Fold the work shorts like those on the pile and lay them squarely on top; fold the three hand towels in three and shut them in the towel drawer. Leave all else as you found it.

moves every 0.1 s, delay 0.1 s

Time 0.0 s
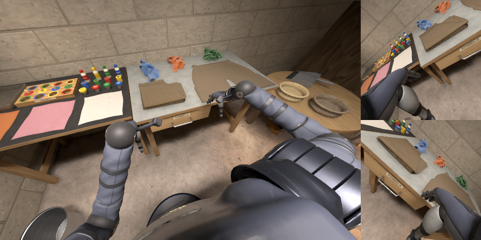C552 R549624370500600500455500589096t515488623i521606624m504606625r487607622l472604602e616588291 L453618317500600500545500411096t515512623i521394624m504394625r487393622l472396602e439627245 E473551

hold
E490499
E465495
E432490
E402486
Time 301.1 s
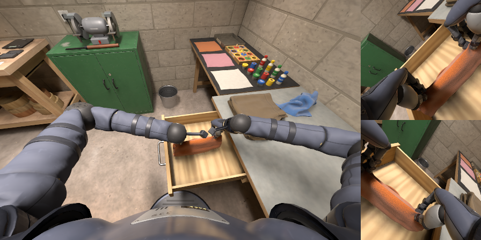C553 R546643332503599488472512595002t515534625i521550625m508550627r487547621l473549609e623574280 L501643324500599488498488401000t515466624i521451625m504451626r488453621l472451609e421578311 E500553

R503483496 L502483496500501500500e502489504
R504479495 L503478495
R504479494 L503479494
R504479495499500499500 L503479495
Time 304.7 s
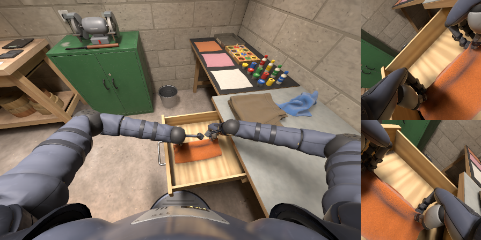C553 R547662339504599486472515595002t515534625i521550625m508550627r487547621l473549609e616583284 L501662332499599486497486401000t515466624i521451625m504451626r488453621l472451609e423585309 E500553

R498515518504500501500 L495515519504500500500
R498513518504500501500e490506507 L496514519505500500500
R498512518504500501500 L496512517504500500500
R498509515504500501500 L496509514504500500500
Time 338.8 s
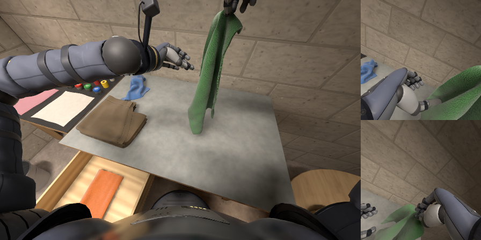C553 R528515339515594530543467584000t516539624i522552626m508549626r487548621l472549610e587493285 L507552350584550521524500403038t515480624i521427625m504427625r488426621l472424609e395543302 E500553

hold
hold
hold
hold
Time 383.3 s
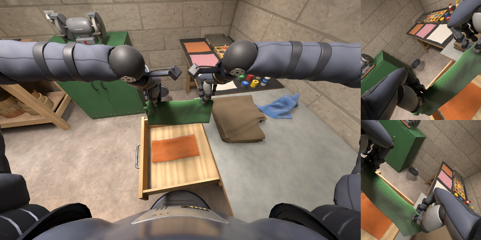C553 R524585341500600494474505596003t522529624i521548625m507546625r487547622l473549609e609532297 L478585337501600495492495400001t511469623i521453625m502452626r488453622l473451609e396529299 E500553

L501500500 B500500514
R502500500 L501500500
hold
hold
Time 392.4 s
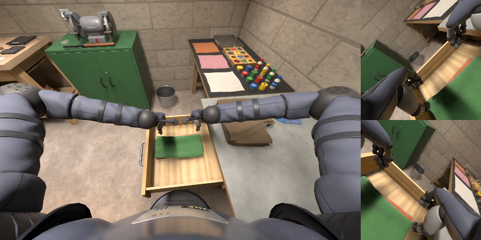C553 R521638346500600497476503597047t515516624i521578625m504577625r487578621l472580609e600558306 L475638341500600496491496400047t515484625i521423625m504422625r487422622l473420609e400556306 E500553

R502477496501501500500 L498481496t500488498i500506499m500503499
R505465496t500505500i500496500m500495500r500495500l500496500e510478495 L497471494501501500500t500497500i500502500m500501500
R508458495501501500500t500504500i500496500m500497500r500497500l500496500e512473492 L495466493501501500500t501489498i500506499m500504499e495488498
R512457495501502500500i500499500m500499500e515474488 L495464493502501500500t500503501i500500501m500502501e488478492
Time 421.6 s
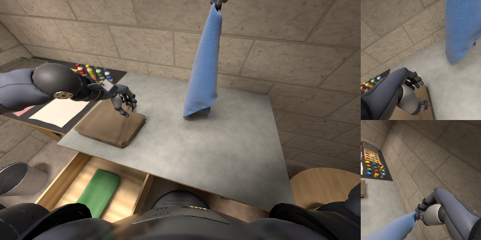C553 R523514353487595528457469585000t513541625i521551626m502548625r487547622l473549610e606508285 L451587330517599497480501402038t515479624i521427625m504427625r487426622l473424609e368540266 E500553

R506499491500486500500t506535482e512505491 L497491507498496491500
R506498491500486501500 L496491507498496491500
R506498491499486501500 L497490507499497490500
R505498492499486500500e507507498 L496490507499497490500
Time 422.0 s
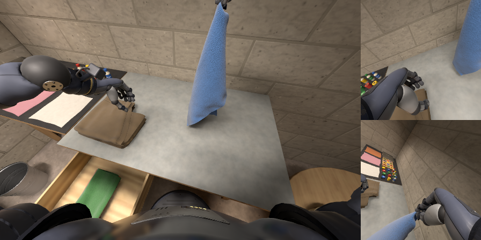C553 R526514348480595524439469573000t513541625i521550626m502548625r487547622l473549610e612512282 L450582333533594496485501401038t515479624i521427625m504427625r487426622l473424609e366542262 E500553

R505498493500486500500e506504496 L496491506498497491500
R504498493500486500500m503490495e505504498 L496492506499497491500
R504499492500486500500e504504499 L497492506499497492500
R504499493500486500500e503503499 L497491506499497492500
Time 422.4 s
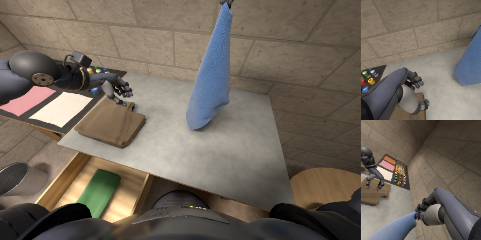C553 R527513345476595520427469560000t513541624i521550626m502548626r487547622l473549610e613513281 L449579335544590496489501401038t515479624i521427625m504427625r487426622l473424609e365543260 E500553

R504499494500485500500e502504501 L497491506500498491500
R504498494499485500500e500503502 L497491505500498491500
R503498494499486500500e499501501 L497492505499497492500
R503498494500486500500e498502504 L497492505499497492500
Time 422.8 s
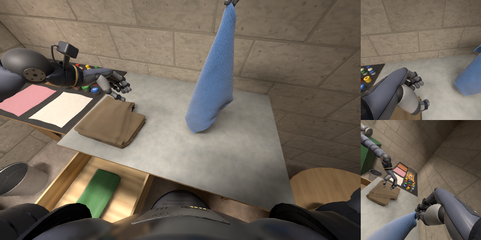C553 R529512342472595513414469541000t513541624i521550626m502548626r487547622l473549610e614514282 L448574338556583497493500400038t515479624i521427625m504427625r487426622l473424609e364544257 E500553

R503499494500486500500 L497491505500497491500
R502499495500486500500 L497492505500497491500
R502499495500487500500 L498493504500498492500
R502499496500488500500 L498493504500498493500
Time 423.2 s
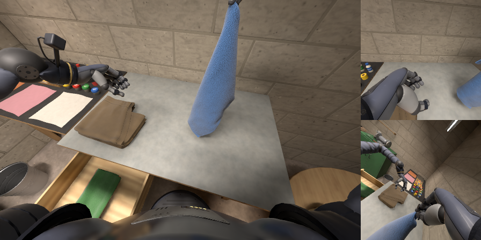C553 R530512339470595508408469523000t513542624i521550626m502549626r487547622l473549610e613516285 L448571340566575499497501400038t515479624i521427625m504427625r487426622l473424609e364546255 E500553

R501499497500490500500 L498494503499498494500
R500499498499493500500 L498496502499499496500
R500499499499496500500 L499498501500499498500
L500499500
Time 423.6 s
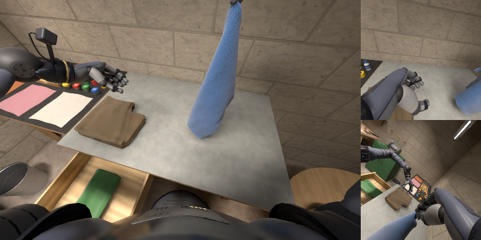C553 R530512339469595504406469513000t513542624i521550626m502549626r487547622l473549610e611517287 L447569342570571499499500400038t515479624i521427625m504427625r487426622l473424609e364546254 E500553

hold
hold
hold
hold
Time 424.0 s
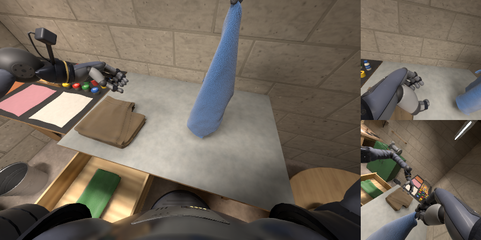C553 R530512339469595504406469513000t513542624i521550626m502549626r487547622l473549610e611517287 L447569342570571500500500400038t515479624i521427625m504427625r487426622l473424609e363546254 E500553

R501500500
hold
hold
hold
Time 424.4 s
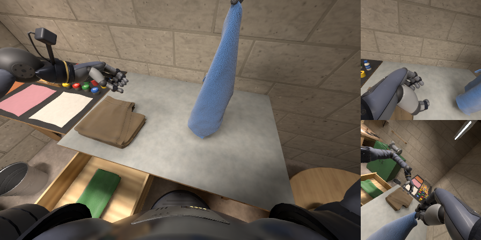C553 R530512339469595504406469513000t513542624i521550626m502549626r487547622l473549610e611517287 L447569342570571500500500400038t515479624i521427625m504427625r487426622l473424609e364546254 E500553

hold
hold
R500500499
hold
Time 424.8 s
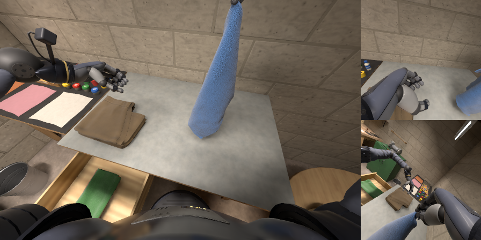C553 R530512339469595504406469513000t513542624i521550626m502549626r487547622l473549610e611517287 L447569342570571500500500400038t515479624i521427625m504427625r487426622l473424609e364546254 E500553

hold
hold
hold
hold
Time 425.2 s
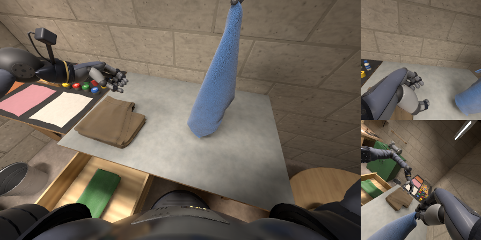C553 R530512338469595504406469513000t513542624i521550626m502549626r487547622l473549610e611517287 L447569342570571500500500400038t515479624i521427625m504427625r487426622l473424609e364546254 E500553

hold
hold
hold
L506499501500500498500t500497500i500501500r500502500l500502500
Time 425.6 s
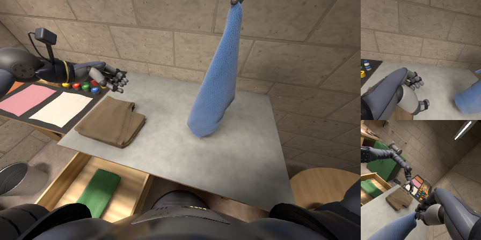C553 R530512338469595504406469513000t513542624i521550626m502549626r487547622l473549610e611517287 L447569342570571500500500400038t515479624i521427625m504427625r487426622l473424609e364546254 E500553

L513497502500501496500t501493499i500504500m500502500
L521496503500501495500t500498500i500501500m500501500
L527495505500500494500t500501500i500501500m500501500
L531495505500500492500
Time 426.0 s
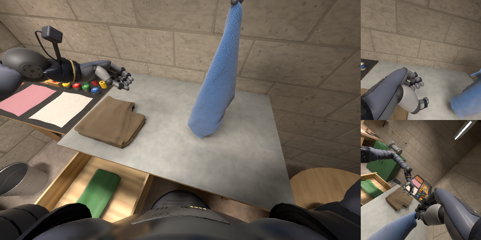C553 R530512338469595504406469513000t513542624i521550626m502549626r487547622l473549610e611517287 L454567343574567499499500400032t515476624i521429625m504428625r487428622l472426609e364545257 E500553

L533494505500500491500e508492521
L533494506500500492500e509490522
L533493506500500492500
L533494506500499491500
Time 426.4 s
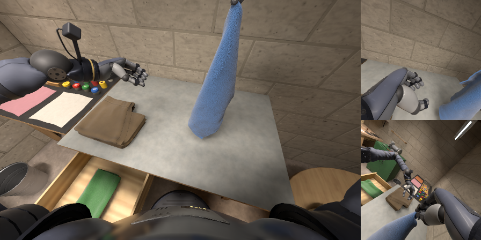C553 R530512338469595504406469513000t513542624i521550626m502549626r487547622l473549610e611517287 L468564345582558499499500400034t515477624i521429625m504428625r487428622l472426609e368542266 E500553

L533494506500499491500
L533494505500500492500
L533493505500500492500
L534494506500500491500
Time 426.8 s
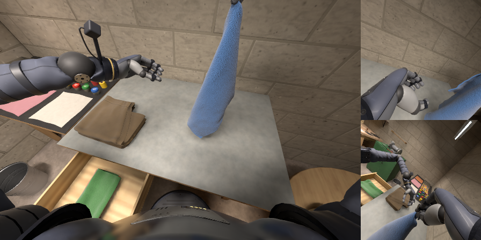C553 R530512338469595504406469513000t513542624i521550626m502549626r487547622l473549610e611517287 L483561347588547499499500400034t515477624i521429625m504428625r487428622l472426609e373540277 E500553

L533494506500500491500
L531494505500500492500
L528495505500499492500
L523496504500499494500e514513518
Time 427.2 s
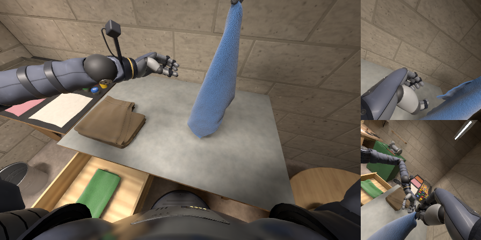C553 R530512338469595504406469513000t513542624i521550626m502549626r487547622l473549610e611517287 L497558350593536499498500400034t515477624i521429625m504428625r487428622l472426609e380544287 E500553

L516497503500500496500
L509497501500500497500
hold
hold
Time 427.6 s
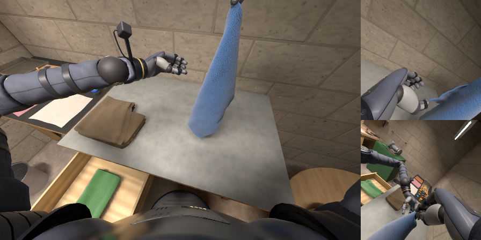C553 R530512338469595504406469513000t513542624i521550626m502549626r487547622l473549610e611517287 L503557351595530499499500400034t515477624i521429625m504428625r487428622l472426609e384549293 E500553

hold
hold
hold
hold
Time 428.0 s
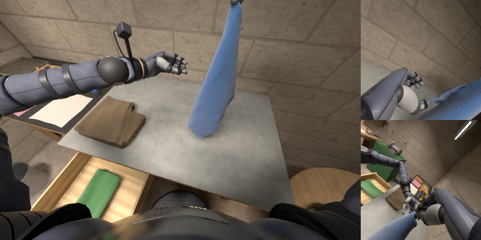C553 R530512338469595504406469513000t513542624i521550626m502549626r487547622l473549610e611517287 L503557351595530499499500400034t515477624i521429625m504428625r487428622l472426609e384549293 E500553

hold
hold
hold
hold
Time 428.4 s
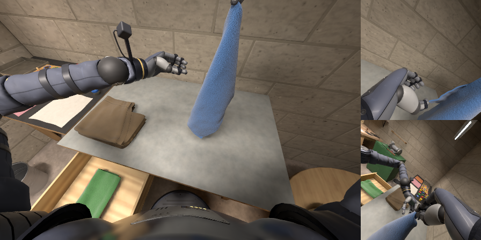C553 R530512338469595504406469513000t513542624i521550626m502549626r487547622l473549610e611517287 L503557351595530499499500400034t515477624i521429625m504428625r487428622l472426609e384549293 E500553

hold
hold
L503501500
L506503500
L510505500
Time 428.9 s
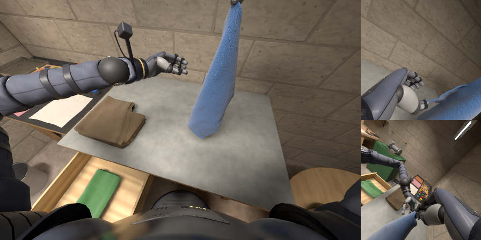C553 R530512338469595504406469513000t513542624i521550626m502549626r487547622l473549610e611517287 L504558351595530499499500400034t515477624i521429625m504428625r487428622l472426609e385550294 E500553

L513506501
L515506501
L516507500
L516507500
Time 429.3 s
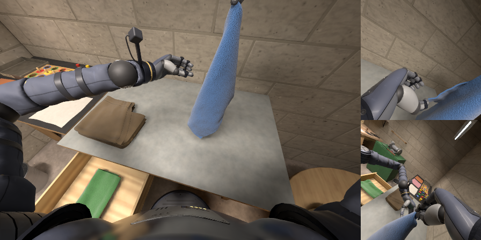C553 R530512338469595504406469513000t513542624i521550626m502549626r487547622l473549610e611517287 L509560351595530499499500400034t515477624i521429625m504428625r487428622l472426609e388553297 E500553

L517506500501500501500
L517506500
L517506500e514507510
L516506500e513506509
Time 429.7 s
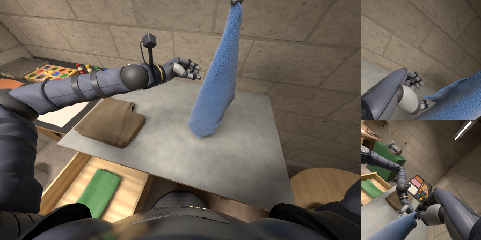C553 R530512338469595504406469513000t513542624i521550626m502549626r487547622l473549610e611517287 L517563351595531499499501400034t515477624i521429625m504428625r487428622l472426609e394557302 E500553

L516506500e514506509
L515505500e513507508
L514504499e512506507
L512503499
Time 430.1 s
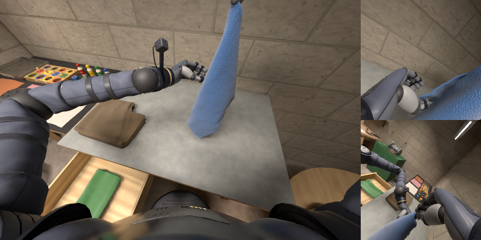C553 R530512338469595504406469513000t513542624i521550626m502549626r487547622l473549610e611517287 L523565351595531499499501400034t515477624i521429625m504428625r487428622l472426609e400559306 E500553

L509502500
hold
hold
L500500499
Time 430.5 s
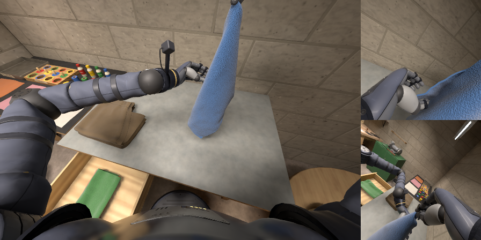C553 R530512338469595504406469513000t513542624i521550626m502549626r487547622l473549610e611517287 L526566351595531499499500400034t515477624i521429625m504428625r487428622l472426609e403561308 E500553

L500500499
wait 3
Lt500496500i500505500m500505500r500506500l500506500
hold
Lt500496500i500505500m500505500r500506500l500505500
